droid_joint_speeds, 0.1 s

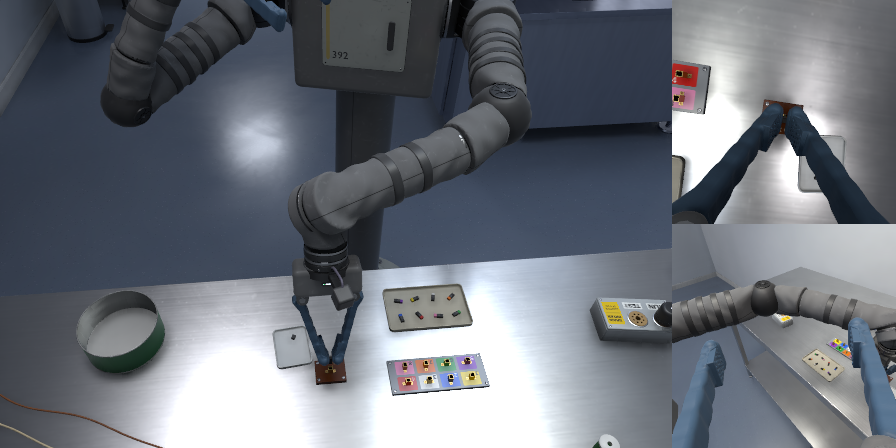R joints 63 34 -2 144 -116 102 -8, 336 -75 1333, 36 90 -25, 93 -36 8, 124. L joints 90 7 -95 59 -137 93 42, 729 35 959, 37 10 -92, 25 -97 0, 4. Camera 1153 109 1705, -68 -11 -72, -16 99 1

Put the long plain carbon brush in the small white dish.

[0.00, 0.00, 0.01, 0.00, 0.00, 0.00, 0.00, 0.00, 0.06, -0.04, 0.00, 0.09, 0.03, 0.04, -0.04, 1.00]
